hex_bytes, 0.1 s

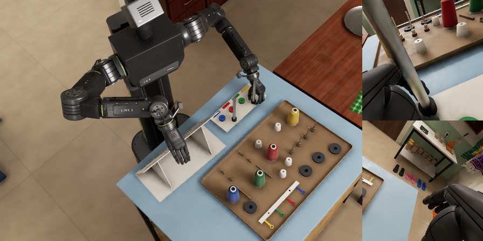R -143 1336 713, 0 100 0, 50 0 -87, 81, tips 13 -10 103, 18 89 104, 3 90 105, -11 90 102, -24 88 86. L 186 1734 1187, -25 93 -28, -74 0 67, 32, tips 14 -17 105, 20 -61 105, 5 -61 105, -9 -34 51, -19 -34 45. Base. Camera 1763, -9 84 53, 99 11 0

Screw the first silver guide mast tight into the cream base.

7FC7FD7FF8008008000008008008008008008008008008008008008008008008007FE8067FA84980174C98C8008008008008008008008008008017F28167FC7F37FF800800800
